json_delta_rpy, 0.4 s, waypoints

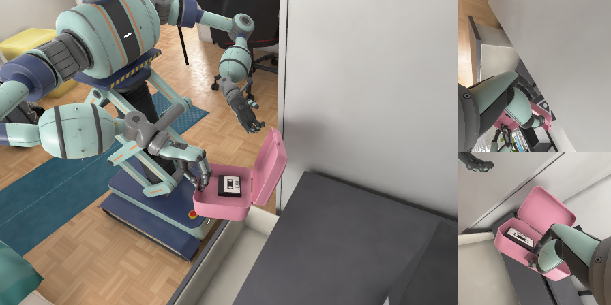R 558 -269 802, 37 -23 -90, 83 51 21, 0, tips 15 36 124, 21 48 125, 4 50 124, -12 50 122. L 565 45 803, 71 -50 50, -40 29 87, 44, tips 15 -17 124, 21 -76 125, 4 -76 125, -12 -77 121. Camera 923 -615 1385, -43 57 -70, 85 51 -10

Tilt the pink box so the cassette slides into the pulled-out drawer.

{"right": {"position": {"x": -3.3, "y": -26.5, "z": -6.2}, "rotation": {"roll": -13.1, "pitch": -3.4, "yaw": 7.9}, "thumb": {"thumb_x": 4.1, "thumb_y": 36.2, "thumb_z": -19.2}, "index": {"index_x": -3.1, "index_y": -23.8, "index_z": -13.0}, "middle": {"middle_x": 0.5, "middle_y": -6.4, "middle_z": -3.5}, "ring": {"ring_x": 1.2, "ring_y": -8.4, "ring_z": -5.0}}, "left": {"position": {"x": 0.0, "y": 0.0, "z": 0.1}, "thumb": {"thumb_x": 0.0, "thumb_y": -0.1, "thumb_z": 0.0}, "index": {"index_x": -0.1, "index_y": 0.8, "index_z": -0.1}, "middle": {"middle_x": 0.1, "middle_y": 0.4, "middle_z": -0.1}, "ring": {"ring_x": 0.0, "ring_y": 0.0, "ring_z": 0.5}}}
